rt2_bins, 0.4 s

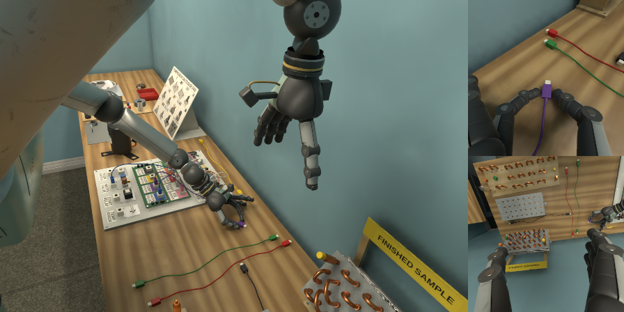R 540 -147 522, 0 0 -100, 0 100 0, 126, tips 0 -75 145, 23 74 147, 0 74 147, -23 74 147. L 626 208 17, 54 -56 -63, -74 -67 -5, 19, tips 0 20 145, 23 -102 129, 0 -17 146, -23 -103 129. Base. Camera 262 -539 807, 34 78 -53, 93 -38 5

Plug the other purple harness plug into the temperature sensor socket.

0 128 128 128 128 128 128 0 128 128 128 128 128 128 128 128 128 128 128 128 128 128 128 128 128 128 255 128 97 103 128 133 132 128 170 87 128 132 132 128 128 128
